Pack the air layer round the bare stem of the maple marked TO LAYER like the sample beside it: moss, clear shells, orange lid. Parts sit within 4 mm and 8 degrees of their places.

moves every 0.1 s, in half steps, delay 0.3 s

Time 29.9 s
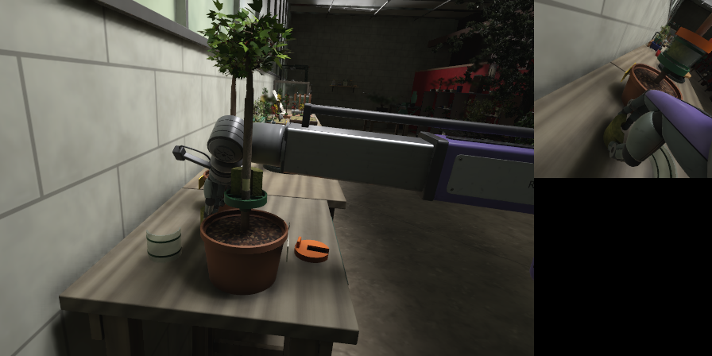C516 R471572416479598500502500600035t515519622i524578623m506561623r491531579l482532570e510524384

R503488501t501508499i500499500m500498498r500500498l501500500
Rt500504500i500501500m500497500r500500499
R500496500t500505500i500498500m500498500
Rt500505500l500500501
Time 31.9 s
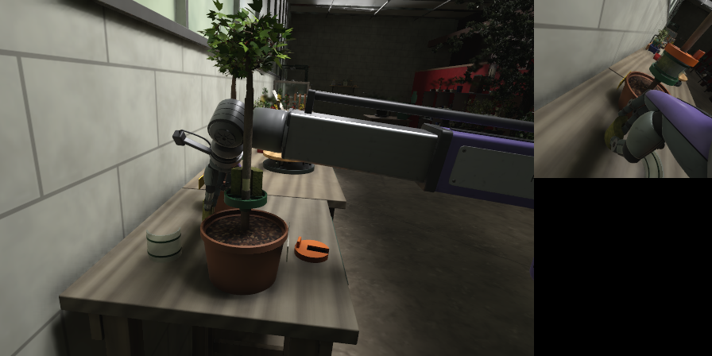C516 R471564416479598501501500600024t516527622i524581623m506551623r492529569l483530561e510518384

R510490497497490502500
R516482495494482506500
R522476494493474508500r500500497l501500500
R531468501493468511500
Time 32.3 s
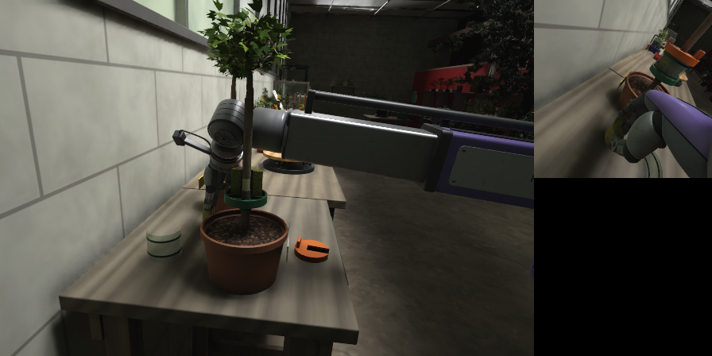C516 R471564416478598500501500600023t516527622i524580623m506551623r492529566l483531558e511518384

R537464509493464511500
R545460518493462508500
R550458522497460506500
R556462530499460505500m500493497
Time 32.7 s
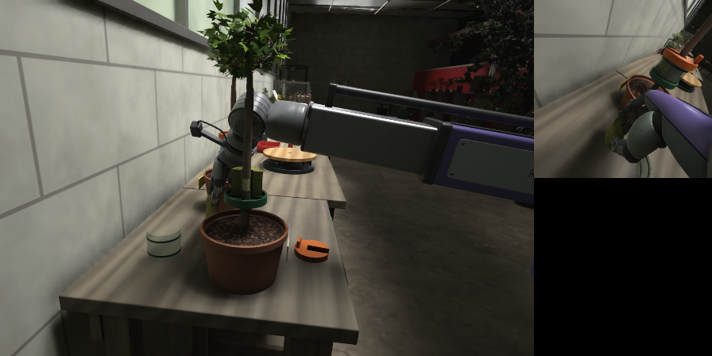C516 R475560415474596492484504599023t516527622i524580623m506551623r492529565l483531558e521514387

R563472533499462503500t499509498i499497500
R569484536502462499500t499510497i499496500m499492496
R571494540505462497500t499511497l501500500
R571504542505464497500
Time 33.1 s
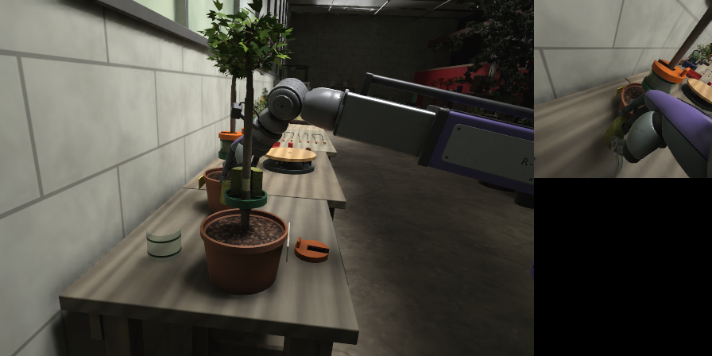C516 R485552418474595482457505590023t516527622i524580623m506551623r492529565l483531557e537509396

R569510543507464496500i500497500
R565516545507464496500
R566522550507462496500
R567528552508460498500
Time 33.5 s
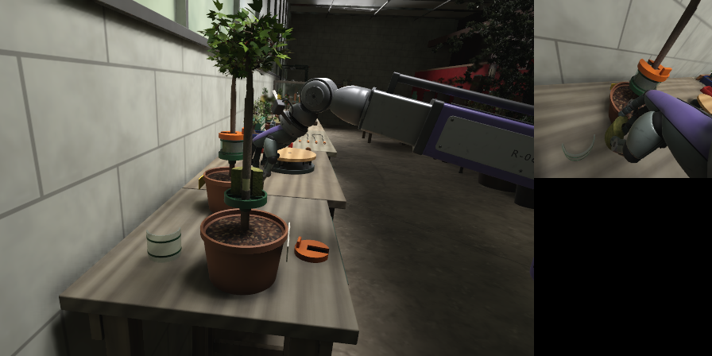C516 R499551426480595478435504576023t516527622i523580623m506551623r492529565l483531557e552508408

R567536552510460497500
R559544547510466497500
R547554537508472498500
R531552521504482500500
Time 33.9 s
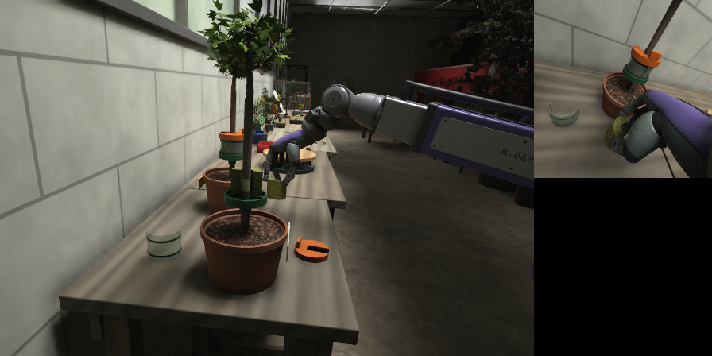C516 R512556435488597479418502557023t515527622i524580623m506551623r492529564l483531557e564512420

R515544510
R504528502t499510497
Rt498507498i500499500m500494497
Rt498508498l500500501
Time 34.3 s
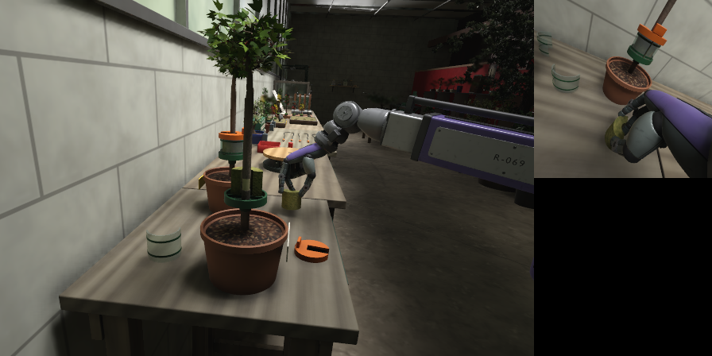C516 R522566443493598482408500539023t515527622i524580623m506551623r492529564l483531557e572520429

Rt498509498i500498500
Rt499511497m499493497
Rt496492500i500501500m500503501
Rt496490500i499500500l501500500
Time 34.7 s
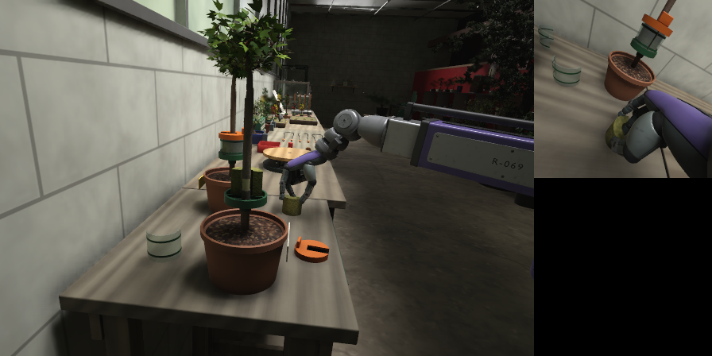C516 R523569443493598482408500539023t515527622i524580623m506551623r492529564l483531557e572523429

Rt496489500i499499500
R502500499t498491500i498498500m501503500
Rt499497499i499498500
Rm501504501
Rt500501500i500498500m501505502
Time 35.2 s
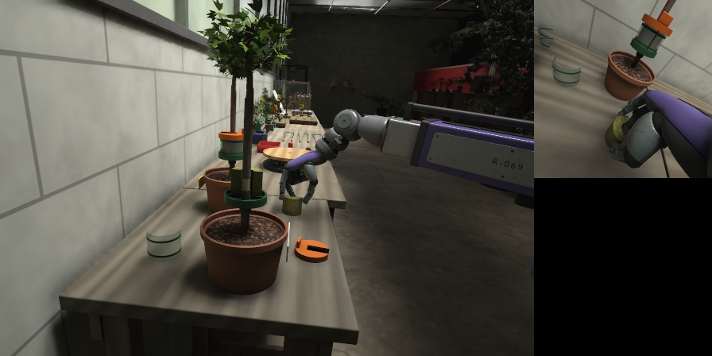C516 R523569443493598482408500539033t512518622i524580623m506551623r492529564l483531557e572523429

Rt500501500
Ri501498500m501505502
hold
Rm500505502
hold
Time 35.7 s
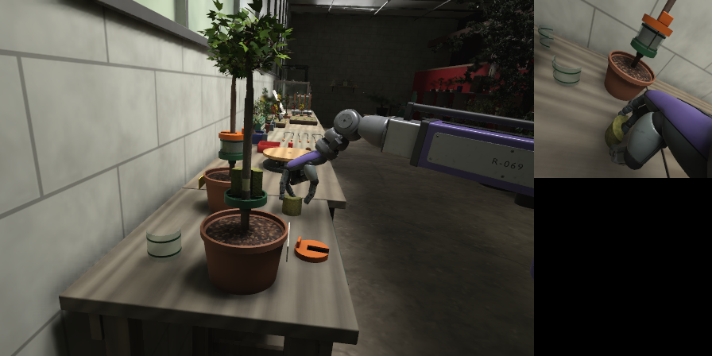C516 R523569443493598482408500539035t511516621i524581623m507552622r492529564l483531557e573523429

Ri499498500
hold
R500490500i499499500m500501501r500500499
R498476501i501500500m501500500r500500499
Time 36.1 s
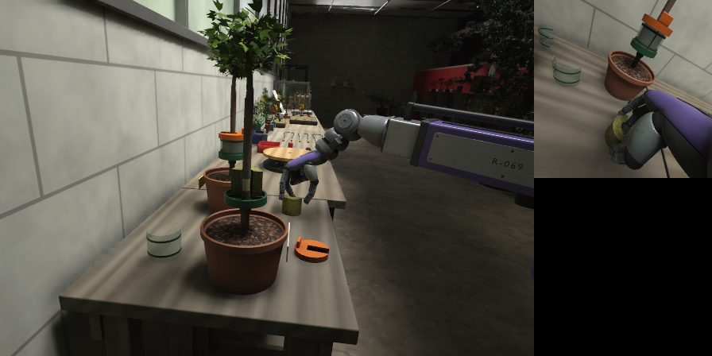C516 R523569443493598482408500539035t511517621i525581623m507553623r492529564l483531557e573523429

R497472499507500496500t500499500i501501500m500500499r499500500
R497478499518500492500t500498500i500502500m500502499r500500502l500500502
R498488497525500490500t502494501i499507500m500509500r500500503l500499505
R497492495526500489500t503491500i499510499m500516500r499501509l499501506
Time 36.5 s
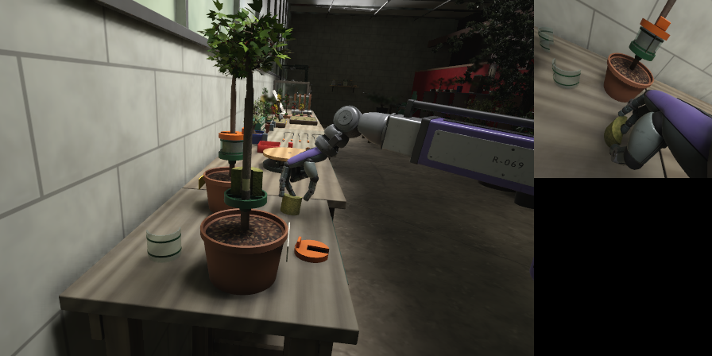C516 R522566443493598482408500539035t511517621i525581623m507554623r493529564l483531557e572521429

R498498497528500488500t503489500i499512498m500520500l499501510
R495498496528500488500t502489500i500511497m499522500
R495500496528500488500t501490500i500510497m499522500r500502505l500501506
R497500495526500489500t501494500i500506498m500517500r500501503l501501504
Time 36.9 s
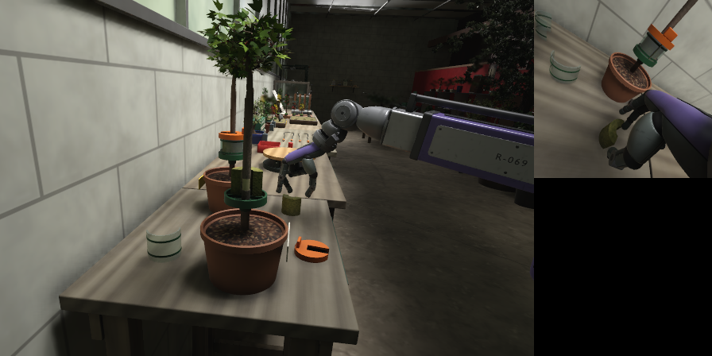C516 R522564443500600499408501539052t513510622i524589623m507565623r492529571l482531562e570517423

R498500497526500489500t500498500i500502499m500510500r500501503
R498500497526500489500t500501500i500499500l500501502
R498502497528500488500t500502500i500498501
R498502497528500488500t500503500i500498501
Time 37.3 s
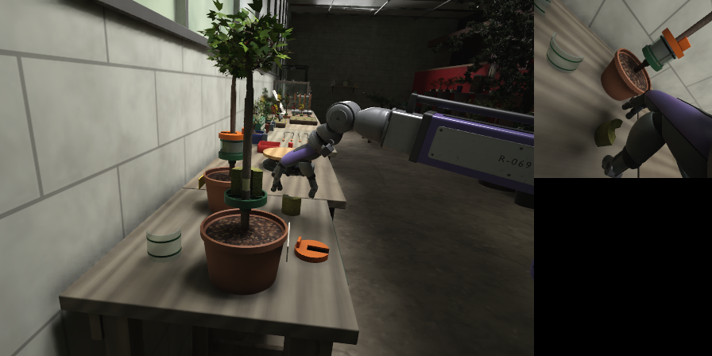C516 R521564443508598517408501539081t515499622i524600620m506590623r492531577l482532569e566517415

R498500497526500489500i500497501
R495500496526500489500i500497501
R496502498528500488500i500497501
R498506497528502488500i500497501
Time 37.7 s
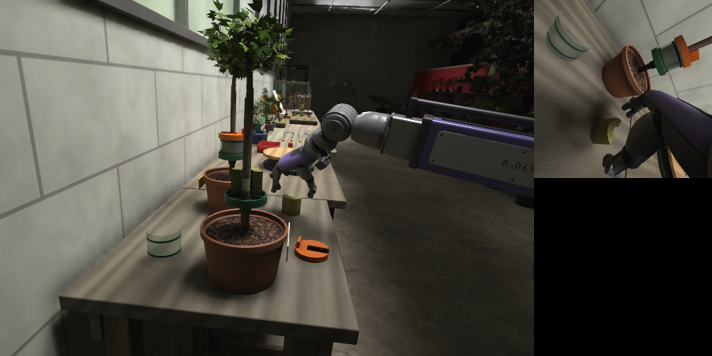C516 R521565443516592536408500539079t515501622i524598621m506592623r491531578l482532570e563519407

R498508497526500489500
R498510497526500489500i500498500
R498514497526500489500i500498500
R498518497526500489500
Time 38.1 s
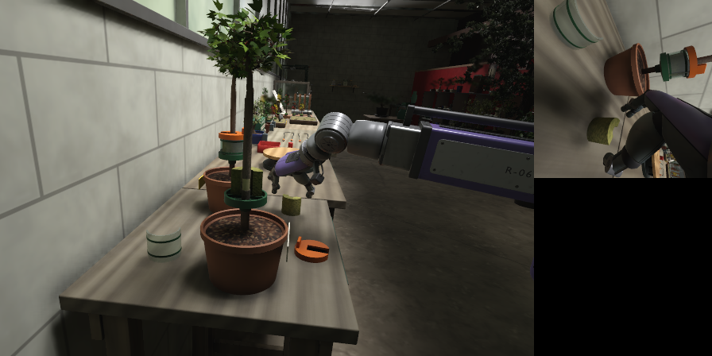C516 R520565443523582552408500540076t515502622i524594622m506592623r491531578l482532570e559523400

R497522499528500488500
R497524499528502488500
R499522498520502491500
R502518499
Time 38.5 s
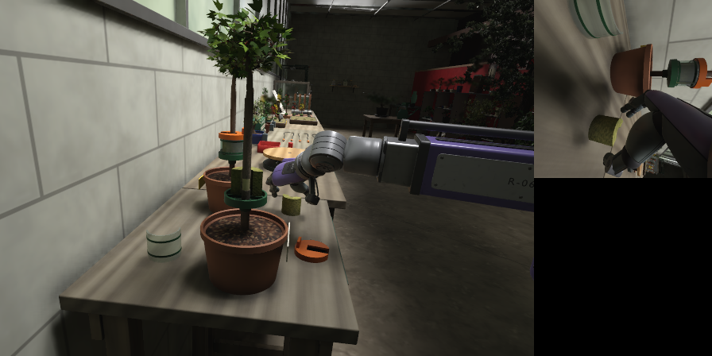C516 R520568443529569566408500540075t515502622i524592622m506592623r491531578l482532570e556530394

R503512501503500498500
hold
R500500500
hold
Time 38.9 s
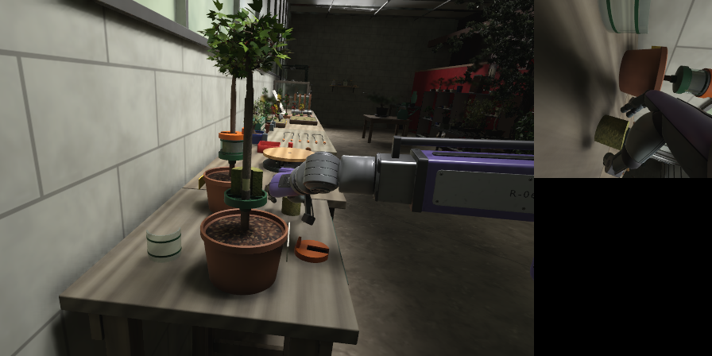C516 R520572443533559574409500541075t515502622i524592622m506592623r491531578l482532570e554537390

hold
R500498504498510501500t500499500i500501500m500501500
R499496505498520501500t500498500i500502500m500502500
R496496505500522500500i500502500
R496498505500518500500
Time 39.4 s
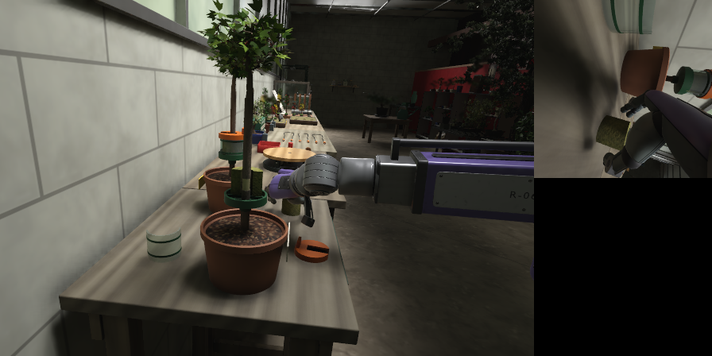C516 R519572443533559574409500541075t515502622i524592622m506592623r491531578l482532570e553538390

R499498503500510500500m500501500
hold
hold
hold
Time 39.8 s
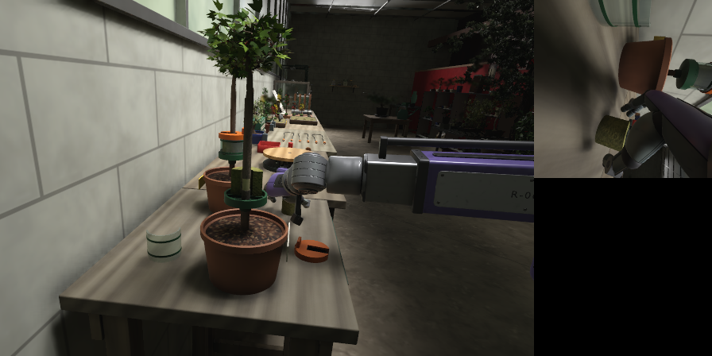C516 R519572444542559569415500552078t515501622i524594622m506594623r491531578l482532570e547538390

hold
hold
R501500502
hold
R501500502
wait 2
R502498499500502500500t500503500i500497501m500496500
R503498498t500505500i500495501m500495500
Ri500495501m500495500
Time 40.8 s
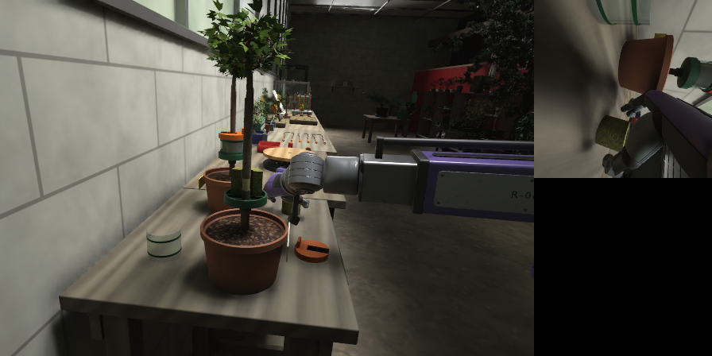C516 R519572444543559568416500554078t515501622i524594622m506595623r491531578l482532570e546538390

R501500502t500504500i500495501m500495500
Rt500503500i500496500m500495500
Rt500503500m500495500
Rt500503500i500497500m500495500
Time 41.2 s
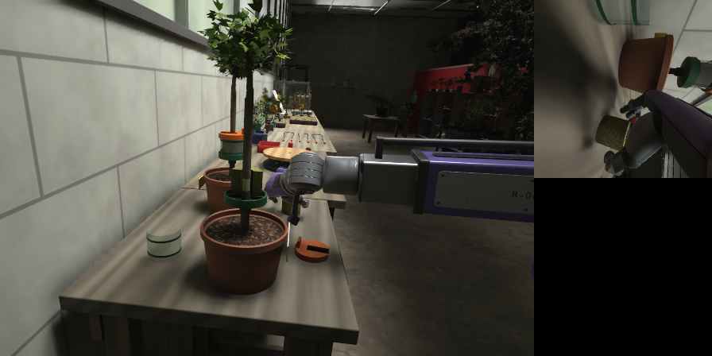C516 R519572444544559568416500554069t515505622i524589623m506590623r491531578l482532570e546538390

Rt500503500i500495500m500495500
Rt500503500i500494500m500495500
Rt500503500m500495500
Rt500503500i500495500m500495500
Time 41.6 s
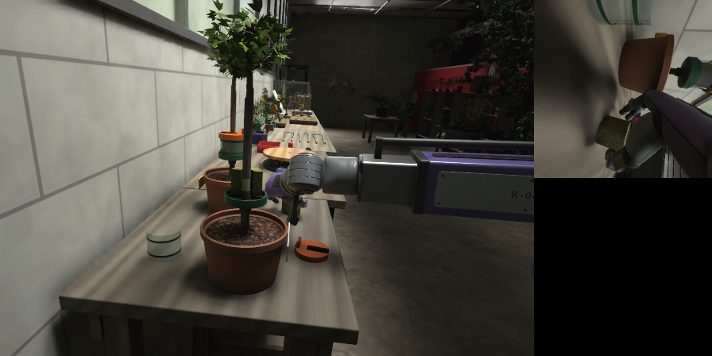C516 R519572444544559568416500554060t515509622i524585623m506584623r491531578l482532570e546538390

Rt500503500i500495500m500495500
Rt500504500i500495500m500495500
Rt500504500i500495500m500495500
Rt500499500i500495500m500500499
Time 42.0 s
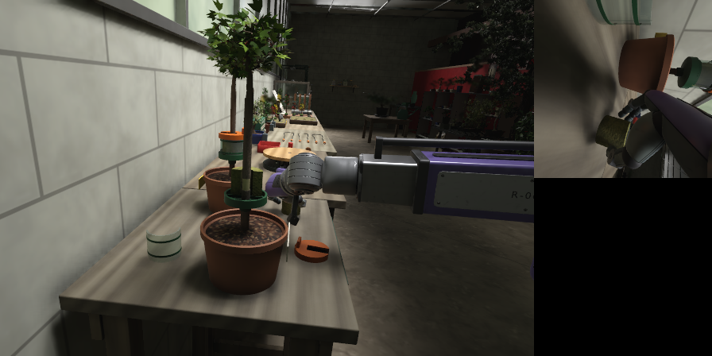C516 R519572444544559568416500554050t515513622i524579623m506577623r491531578l482532570e546538390

Ri500498500m500501500
Rt500505499m500497499r500500499
Rt501512498i500498499m500494499r500499496l501499497
Rt501514498i499495499m500493498l502499496
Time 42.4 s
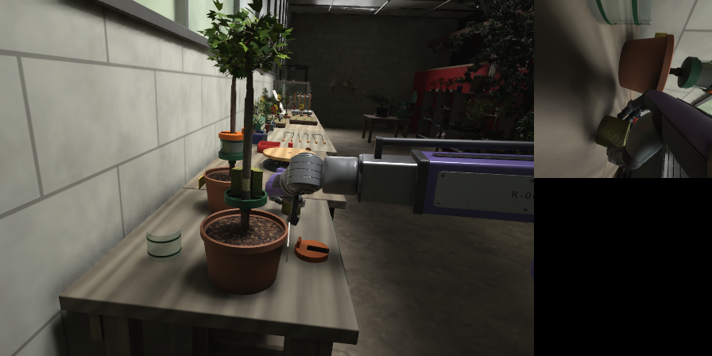C516 R519572444544559568416500554046t515513622i524574623m506575623r491531578l482532570e546538390

Ri499493499r500499496
R503490501m500492498r500499496l502500496
R503482501r500499496l501499496
R503476501m500494499r500499496l501499496
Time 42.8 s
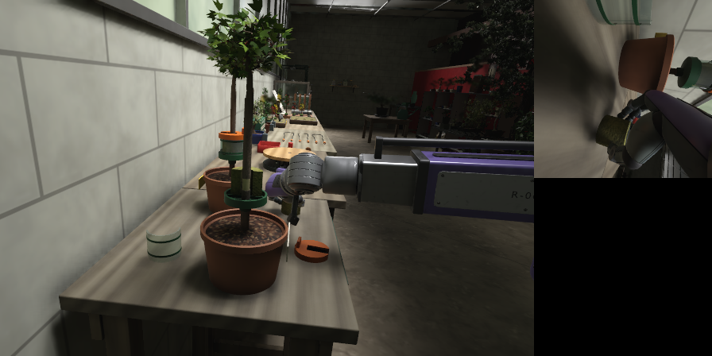C516 R519572444544559568416500554042t515516622i524574623m506574622r492530575l483531567e546538390

R501476502t500510498i499491499m500497500r500499496l501499496
Rt500506499i499493499m500500501r500499496l501500496
Rr500499496
R502498499m500499500r500499496
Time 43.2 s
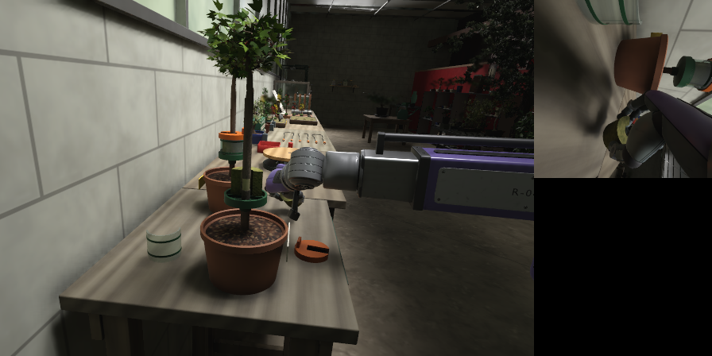C516 R519569444544559568416500554035t515520621i524572623m506568621r492529571l483530562e546536390

Rr500500496l500501499
hold
hold
R502498503491502508500
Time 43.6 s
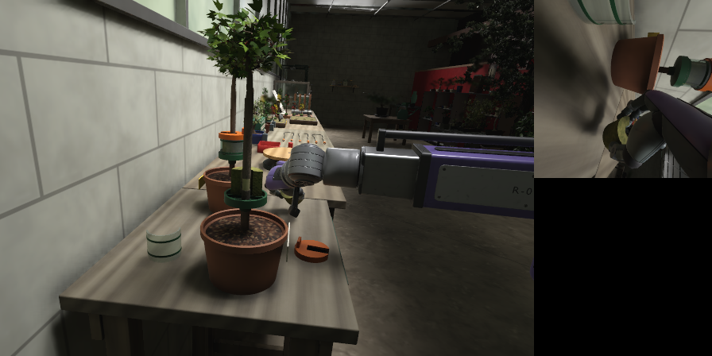C516 R519568444544559568416500554035t515519622i524571623m506568622r492528567l484531558e546534390

R504498507481504515500
R507498508474504519500t501507499r500501498
R507496508473504518500
R506496506473502518500
R506498506475504517500
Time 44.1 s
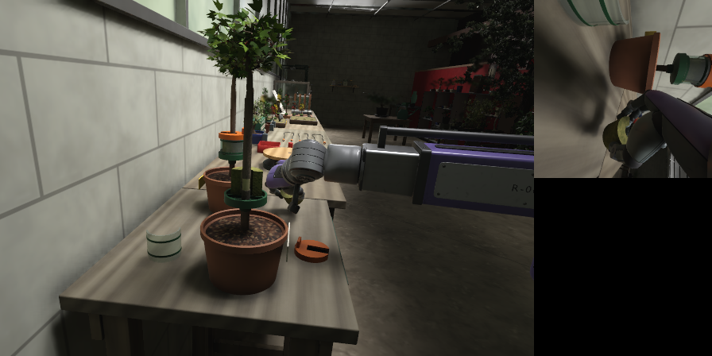C516 R519568444542565564417499555035t515519622i524571623m506568622r492528566l483531557e547532392

R506498506476504518500
R507500508474504519500
R507498508474504519500
R507498508473504518500
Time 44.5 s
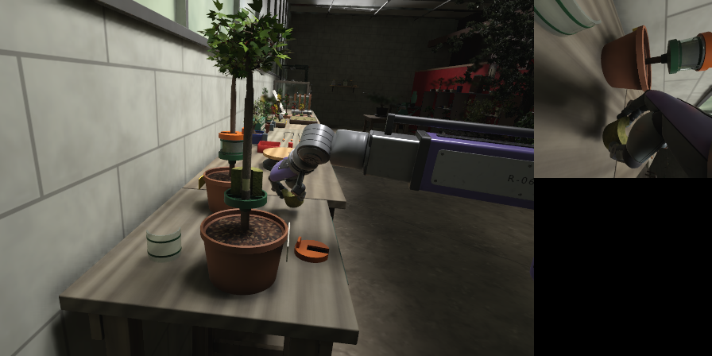C516 R520568445534580549418499557035t515519622i524571623m506568622r492529565l483531557e551527398

R506500506475502517500
R507502508475502517500
R507502508473504518500
R507500508473504518500
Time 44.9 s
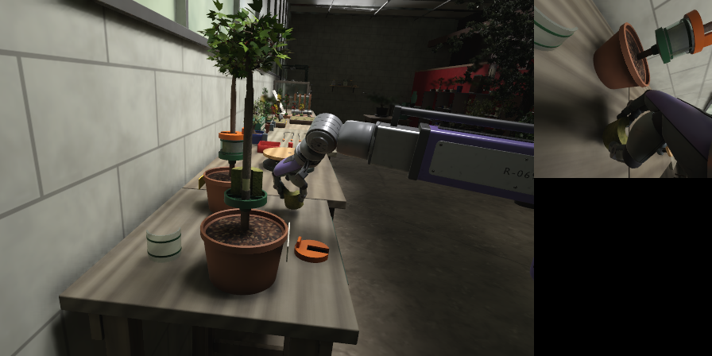C516 R520569445524591533420499560035t515519622i524571623m506568622r492529565l483531557e556523405

R507500508476504518500
R507502508478504517500
R503506505484502512500
R502510503
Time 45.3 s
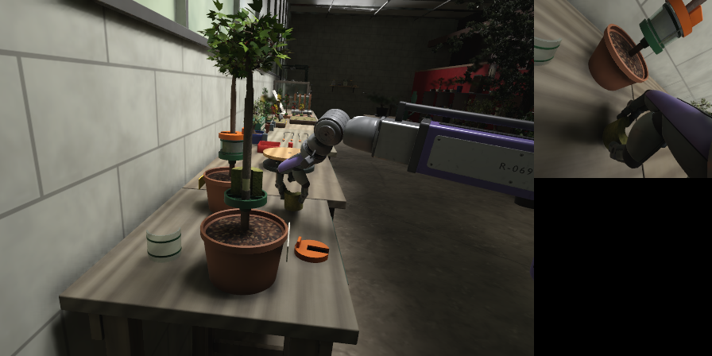C516 R521570446513598515421501562035t515519622i524571623m506568622r492529565l483531557e560522412

R502510499
R502506499
hold
hold
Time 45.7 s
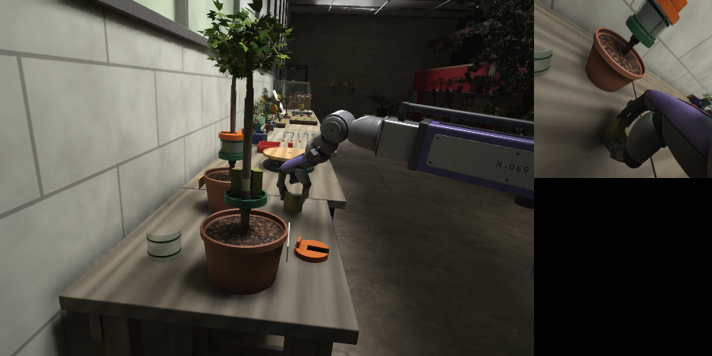C516 R521571447505600504422501563035t515519622i524571623m506568622r492529565l483531557e564522417

hold
Rt501503500i500497500
Rt499500500i500499500m500501500r500500501l501500500
Rt500499500i500501500r500500501l501500500
Rr500500499l499500500
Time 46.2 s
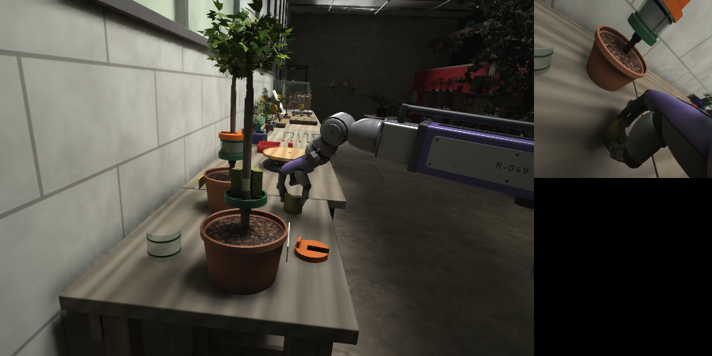C516 R521572447505600504422501563035t515519622i524571623m506568622r492529565l483531557e564523417

Rt500499500i500501500m500502500r500500499l499500500
Rt500499500i500501500
R503496501t500495500i500505500m500506500r500500501l501500501
Rt500492500i500510500m500513500r499501504l500500505
R500494500t501490500i500512500m500515501r499501506l500500509
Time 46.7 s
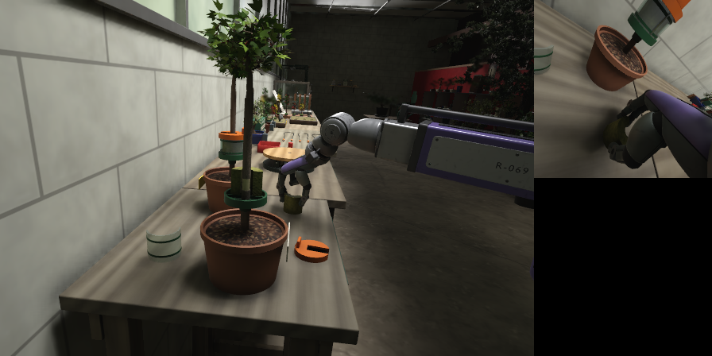C516 R521572447505600504422501563039t514517622i524573623m506570622r492529566l483531557e564523417

R500494500502500499500t501489500i500512500m500515501r499501506l499500506
R500490496510496494500t500489500i500511499m500513500r500502505l500501508
R498488492521494488500t500489500i500511498m500512500r500501503l500501506
R496486489526492485500t500490500i500510498m500511500r500501503l500501505
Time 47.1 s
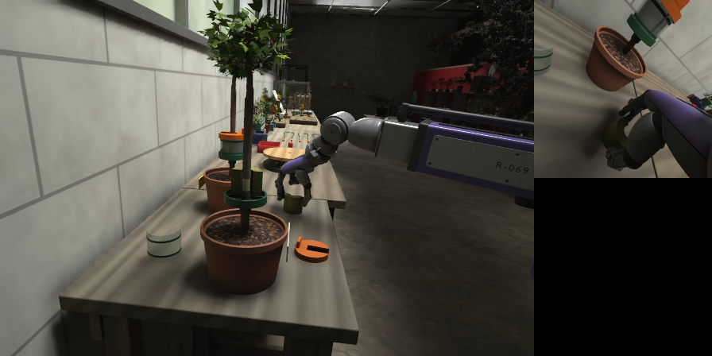C516 R521571447505600504422501563060t515509622i524584623m506583623r492530571l483531563e564523417

R497488488526492485500t500494500
R496490486526492485500t500498500r500500502l500501502
R495490484526492485500
R494490482528490484500
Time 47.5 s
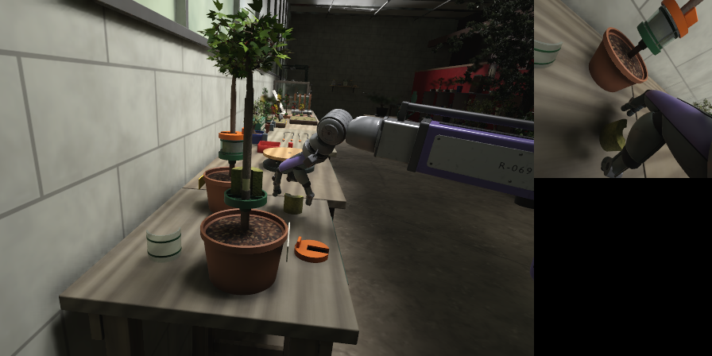C516 R521569446513598518420499559087t515496622i524597621m506598623r492532576l482532569e561522412

R494492482528490484500
R494494482526492485500
R494494482526492485500
R494496482526492485500
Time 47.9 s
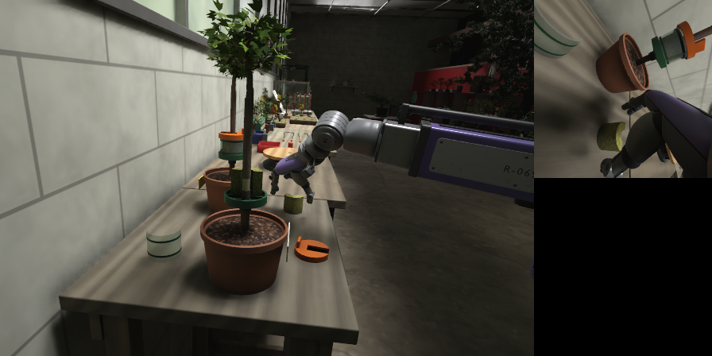C516 R520567443521590537416498554089t515495622i524599621m506600623r492532578l482532570e558522403

R495496484526492485500
R495498484526492485500
R497498483526490485500
R498500485526490485500
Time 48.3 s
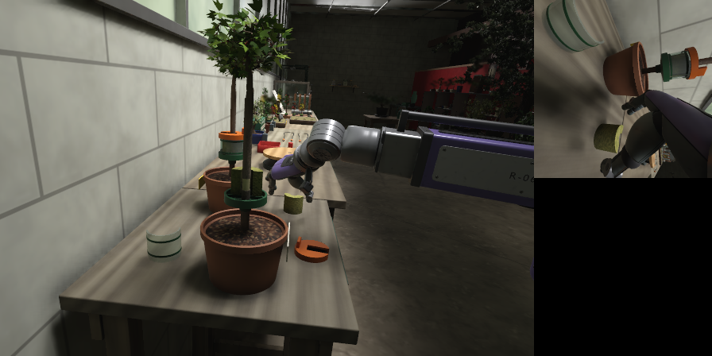C516 R519566440528579554413497549089t515495622i524599621m506600623r492532578l482532570e555525395

R498500489526492485500
R497500490526492485500
R499502494526492485500
R500500496
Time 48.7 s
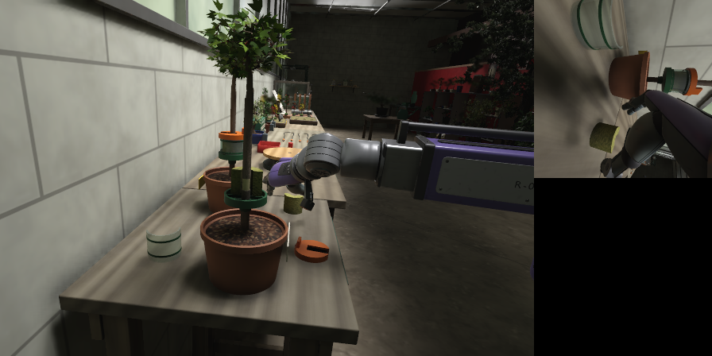C516 R518565437531565570409498542089t515495622i524599621m506600623r492532578l482532570e553530387

R502500499507498496500
hold
hold
hold
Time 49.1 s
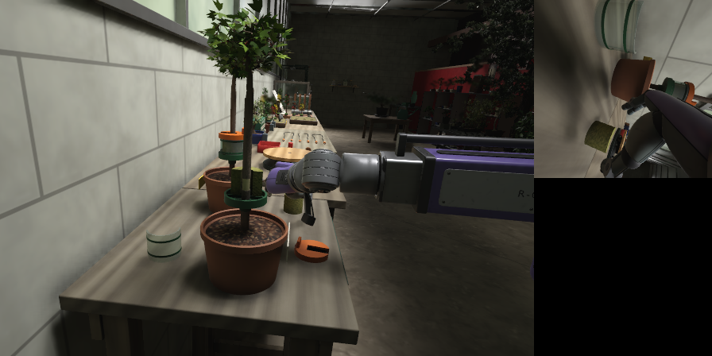C516 R518565436533552579408500538089t515495622i524599621m506600623r492532578l482532570e552535383

Ri499500500m500499500
Rt500499500i497501499m499488500
Rt500497500i494503499m499461491
Rt500496500i493504498m499447478
Rt500496500m501452467
Rm500475477
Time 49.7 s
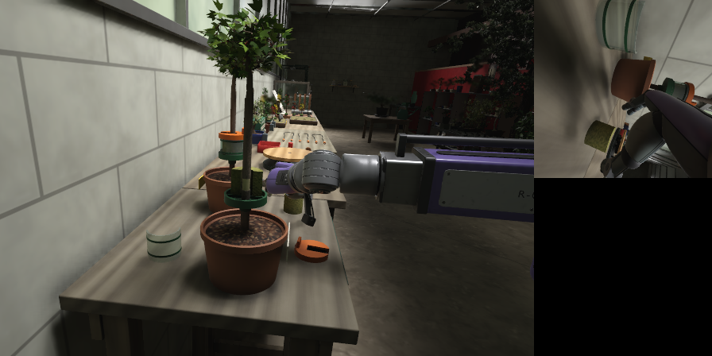C516 R518565436533551579408500538088t515495622i523599620m506597623r492532578l482532570e552535382

Rm501489484
Ri499500500m501496493
Rm501497495
R504502507t500503500i499497501m500499497
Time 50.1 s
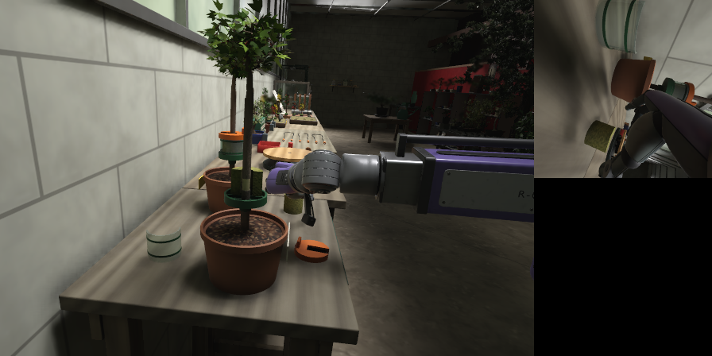C516 R518565436533551579408500538066t515490622i516603619m505540595r492532578l482532570e552535382

R510508517499500503500t500507500i499494502
R514514524t500510500i500491503
R514516529498498501500t500508500i500494502
R514516529i500495501m500500499r500499499
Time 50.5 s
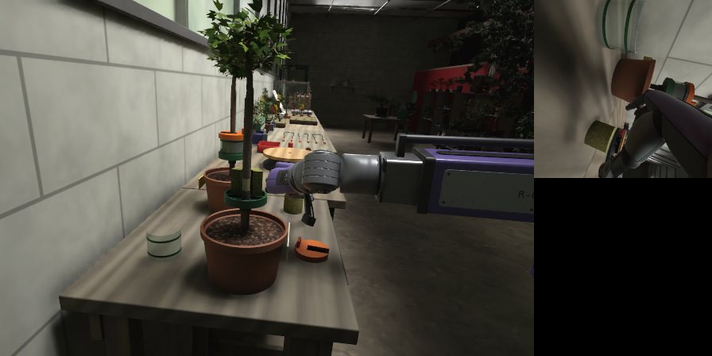C516 R518565437533551579408500538064t515491622i515603619m506536587r492532578l482532570e552535383

R513516527t500501500i500499500m500500501r499500500
R510514522t500503500i500497501m500500501
R508510518501500502500i500499500m501500500
R505506513t500508500i500494501m500499497r500499497l501499498
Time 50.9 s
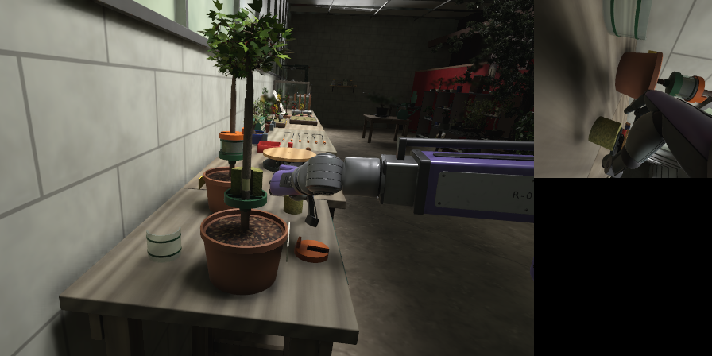C516 R520568442532552579407500538050t515500622i515594621m506536586r492531578l482532570e555537387

R505502509t500501500i500501500m500500499r501500500l501500501
R502500503i500499500m500500501
Rt500504500i500496501m501500500r500500499l501500500
Rt500501500i500499500m500500501r499500500l500500501
